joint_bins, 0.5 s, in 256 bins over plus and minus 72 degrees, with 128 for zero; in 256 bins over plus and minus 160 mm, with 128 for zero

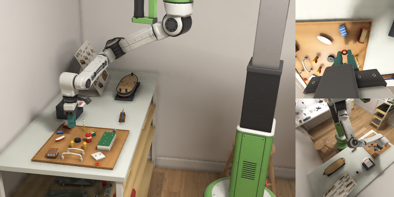R joints 10 65 -106 97 62 -79 72, 744 304 903, 0 0 -100, 36 -93 0, 19. Torso joints 576. Base. Camera -149 1606 1692, 33 -86 -39, -93 -37 2

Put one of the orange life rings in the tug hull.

156 136 125 155 131 122 126 45 128 128 128 128
